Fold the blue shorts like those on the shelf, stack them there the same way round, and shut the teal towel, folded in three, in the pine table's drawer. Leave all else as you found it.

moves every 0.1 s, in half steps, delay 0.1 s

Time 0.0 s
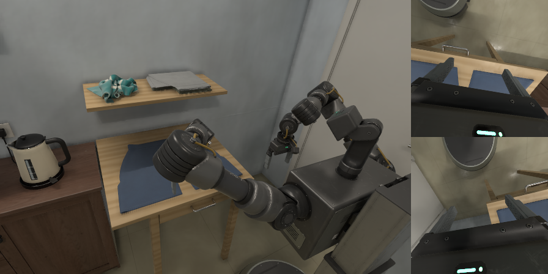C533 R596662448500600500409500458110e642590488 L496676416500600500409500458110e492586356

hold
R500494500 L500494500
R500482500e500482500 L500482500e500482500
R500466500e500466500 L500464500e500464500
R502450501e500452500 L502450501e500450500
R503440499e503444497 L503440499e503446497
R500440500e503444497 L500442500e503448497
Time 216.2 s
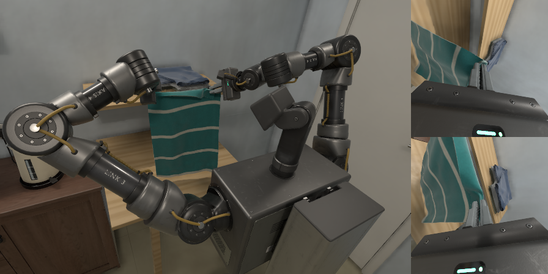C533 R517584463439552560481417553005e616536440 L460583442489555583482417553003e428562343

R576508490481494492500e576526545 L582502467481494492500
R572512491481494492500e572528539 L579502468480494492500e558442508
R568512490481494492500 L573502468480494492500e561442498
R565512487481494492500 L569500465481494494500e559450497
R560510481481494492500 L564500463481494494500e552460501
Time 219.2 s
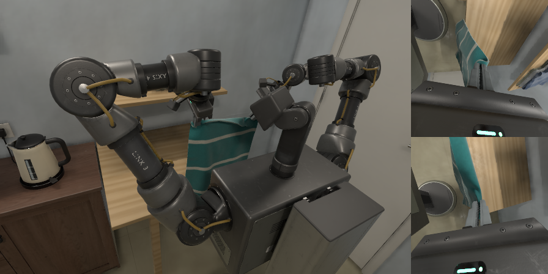C533 R554601443451586514458463582005e648551455 L501594411499591541458462582003e451542346

hold
hold
hold
hold
hold
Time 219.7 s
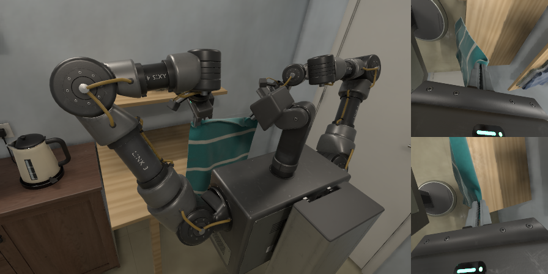C533 R554601443451586514458463582005e648551455 L501594411499591541458462582003e451542346

hold
hold
hold
hold
hold
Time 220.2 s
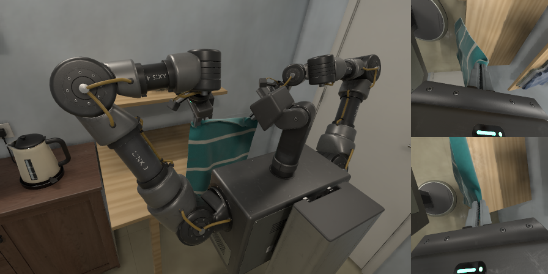C533 R554601443451586514458463582005e648551455 L501594411499591541458462582003e451542346

hold
hold
hold
hold
R499506504 L499504504
R498512508502500501500 L496510507
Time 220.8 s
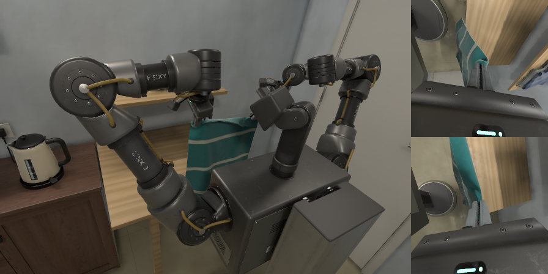C533 R554601443451586514458462582005e648551455 L501594412499591541458462582003e451542346

R495518515 L493518517502500501500
R492522520504500501500 L488524524
R487526527504500501500e494508513 L484528533503500503500
R483528535505500504500e491510516 L480526538503500503500
R481524542507500504500e490510518 L477524547507500504500
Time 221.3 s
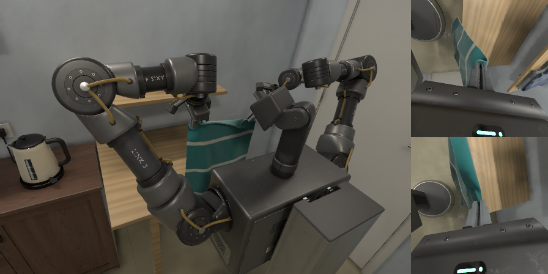C533 R551607448450585516458460581005e646553458 L498599418497590543458460582003e449544351

R479520548511500505500 L475520553511500504500
R475516555513500506500 L470518562513500506500
R471514560513500506500 L467514567515500507500
R469514566513500506500 L465514573513500506500e494512532
R468516570515500507500 L466514575515500507500
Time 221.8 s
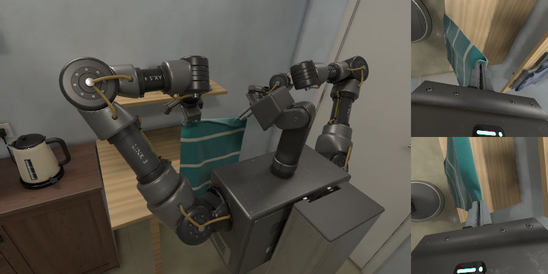C533 R545611461446581523460451577006e642557464 L490604432493586551460451578003e446547359

R468518570515500507500 L464518575515500507500
R469522566515500507500 L465522571517500507500
R469528566514502509500e481524528 L465528571517500507500
R468534563516500509500 L465534571517500507500
R470538564517500507500 L465542571517500507500
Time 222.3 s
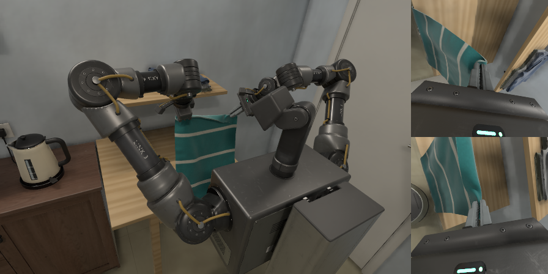C533 R537617477441574532463440571005e637562471 L481610449488579560463440571003e444552368

R470544564517500507500 L467548572517500507500
R470548564517500507500 L467552572517500507500e486538546
R470552564516500509500 L466554569517500507500e486540544
R470552564516500509500 L466554569517500507500
R470552562514500509500 L467556567517500507500
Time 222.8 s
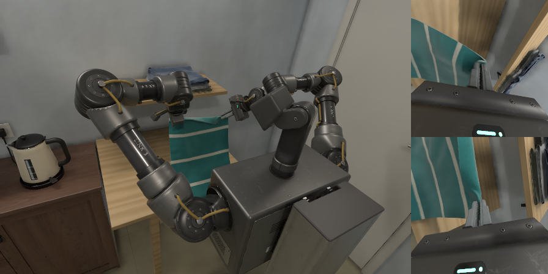C533 R529629492436565541467429562005e631574480 L473622466484570569467430563003e439562379

R470552562513500506500 L468556570515500507500
R470554564511500505500e482554530 L468558570513500506500
R470558564511502505500 L468560570511500505500
R470558564511502505500 L469562568511500505500
R471560560511500505500 L469564568511500505500e485564535
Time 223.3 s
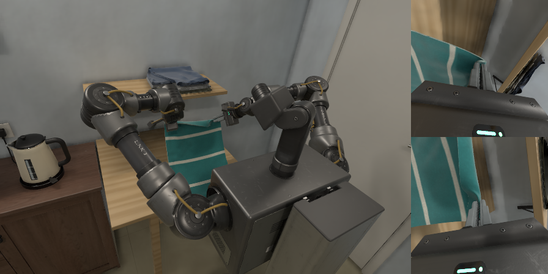C533 R521642507434559547471422556005e626587487 L465636482480563575471423557003e435576390

R471558560511500505500 L467564567513500504500e486564531
R473558559510500507500 L470562564513500504500
R474556557510500507500 L471562560511500504500
R475558553 L471562558509502505500
R476558551505498504500 L472564556
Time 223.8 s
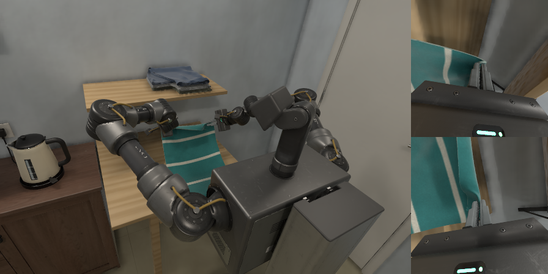C533 R514656521432552551474417550005e623603492 L457652497478556580474418550003e433591397

R474558549505498504500 L472564556506500502500e501558525
R476558549 L475566555e506554527
R477556547503500503500 L477564554506500502500e508556528
R478554545504500501500 L478560550e509554526
R479550542506500502500 L478556545506500502500e510550522
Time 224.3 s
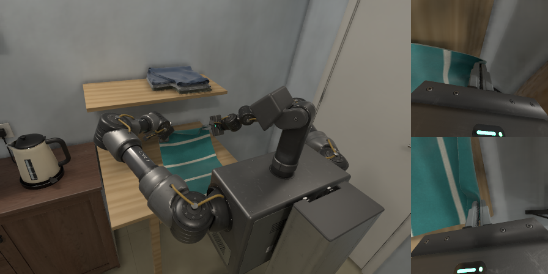C533 R508671533431550552475416548005e617615494 L450667510477553581476416548003e434605404

R480544538 L481550542e514546523
R483540535 L481546540e515542519
R484536533 L484542539e517540520
R486532533 L485538535e518536522
R487532529 L486536531e520532523
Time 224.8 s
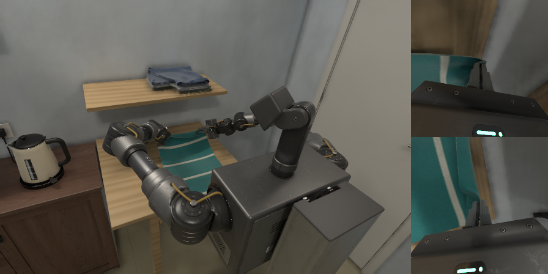C533 R503680541430548553476415546005e610623494 L445679519477552582476415547003e438614409

R487528529 L487536529
R486526525498500499500 L485532527500500500500
R488522524 L488528524
R490516518 L490522520
R494512513 L493516515500500500500
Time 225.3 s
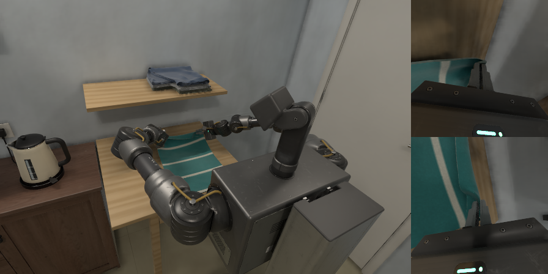C533 R500686547431549553475415547005e605628493 L442686525477552582476415547003e442621413

R497506510 L497508510
L499504504
R499500502
L500500500
hold
hold
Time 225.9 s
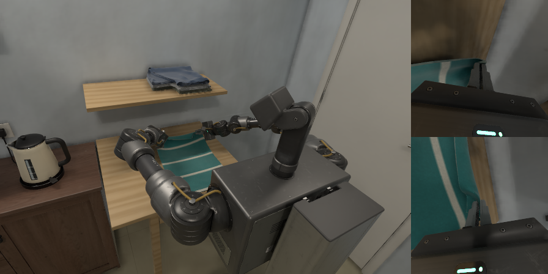C533 R500687549431549553475415547005e603629493 L442688527477552582476415547003e443623414

R501496496498500499500 L501494496498500499500
R504492495496500499500 L502490492
R505488491494500498500 L504482487497500497500
R508488488494500498500 L505480483495500496500
R507486483493500496500 L507476479491500495500
R510486482491500495500 L510476476491500495500
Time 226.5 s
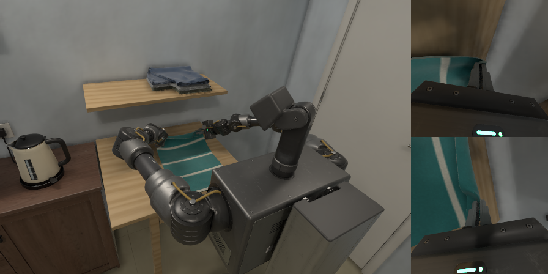C533 R501686547431552551474417550005e605626493 L442685524478555580474417550003e441619413

R510484480491500495500 L513478473491502495500
R511488478490500497500 L511478472491500495500
R511490478491500495500 L509482469490500497500e491468489
R510492476489500495500 L511484470489500495500e494468492
R512494474487500494500 L514488467487500494500
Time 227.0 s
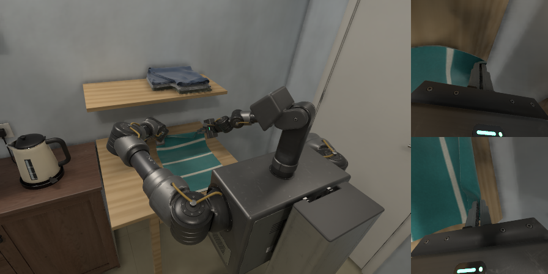C533 R503683542434558547471422556005e607621494 L445680518480562576471422556003e439611410

R513496473485500493500 L515490465485500493500
R512496474485500493500 L516490463485500493500
R513498473485500493500 L518492462483500493500
R513500471483500493500 L521494458483500493500
R516498469484500491500 L521494458483500493500
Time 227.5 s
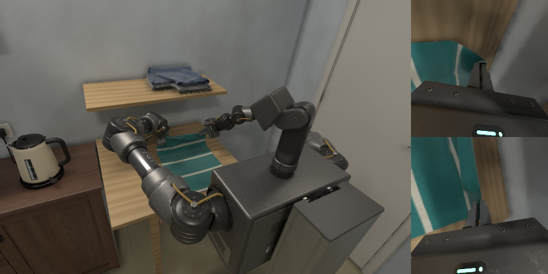C533 R506682536437567540467431564005e609617494 L449677509484571569467431564003e437606407

R514498469484500491500 L519494458483500493500
R514498469486500491500 L519496460483500493500
R513500471483500493500 L519502460483500493500e500480494
R515502471483500493500 L521506458482500490500e501482496
R515506471481500492500 L519508458482500490500
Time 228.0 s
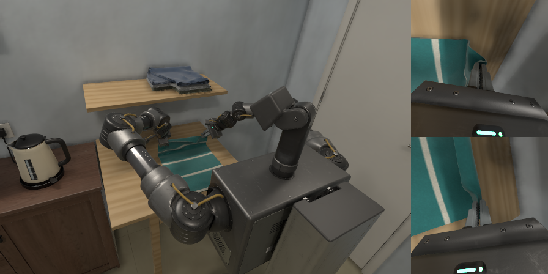C533 R510682529442575531463442572005e609613493 L454677500489580559463441572003e437602406

R516510469482500490500 L520514456481500492500
R514514469482500490500 L519518458481500492500
R514516469482500490500 L519520458481500492500
R513518471481500492500 L519522460482500490500
R513516473481500492500 L518522462482500490500
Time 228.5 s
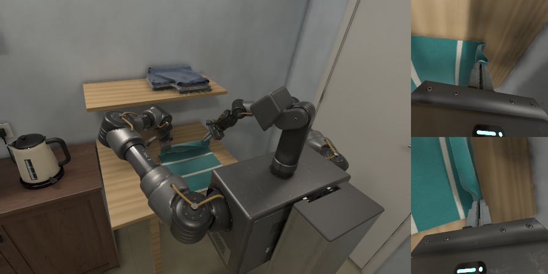C533 R514685521448583519459456580005e608612493 L460680490495588547459455580003e436601405

R512516474482500490500 L518524464481500492500
R512516476484500491500 L516524467481500492500
R511516478484500491500 L514524469481500492500
R510516480483500493500 L513524473483500493500
R508516481483500493500 L513526473483502493500
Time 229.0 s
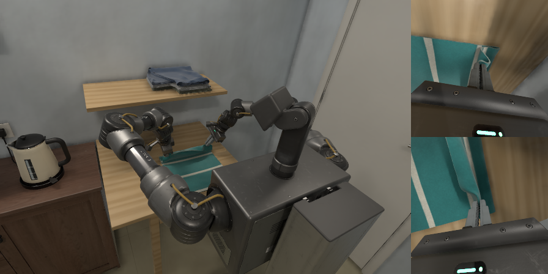C533 R517688516454588508457470585005e606612493 L464686482502594534456470585003e436603406

R508518481483500493500 L512528474483500493500e506508508
R507518483485500493500 L511528478484500491500e506510508
R506514487487500494500 L510526482485500493500e508508509
R505512489489500495500 L507520485489500495500
R504508493493500496500 L505514491493500496500
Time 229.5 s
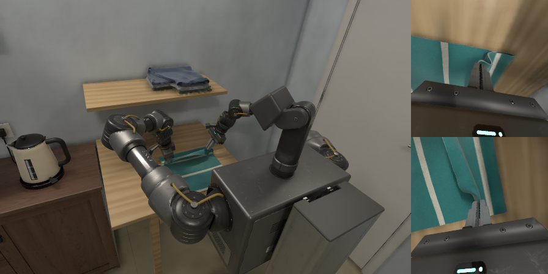C533 R518692512459591497455483588005e603614493 L466693477508597522455484588003e438606408

R504506495497500497500
L501504498498500499500
R500500500 L501500498
hold
hold
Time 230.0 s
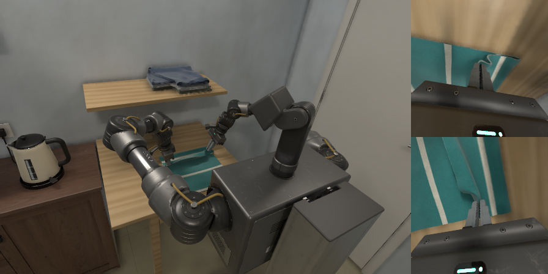C533 R519693511461592495455486588005e602614493 L467694476509597520455486588003e438606408

hold
R499504502498500499500 L499504502498500499500
R498510506 L499510502
R498514508 L499516504496500499500
R496514507498498499500 L499516504
R496514507496498499500 L499514504496500499500
